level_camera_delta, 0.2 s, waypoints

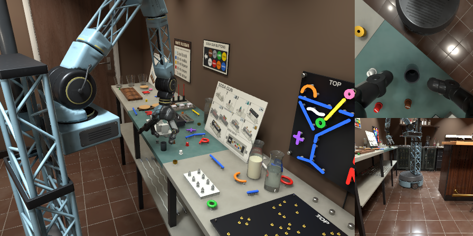R -75 586 1179, -7 99 -13, -87 0 50, 58, tips 0 -49 175, 30 125 157, 0 32 161, -30 125 157. Base. Camera 1554, 0 37 93, 100 0 0

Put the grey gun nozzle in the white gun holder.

R497505501500500500488t500511485i500500500m500497499r500500500 B500500500
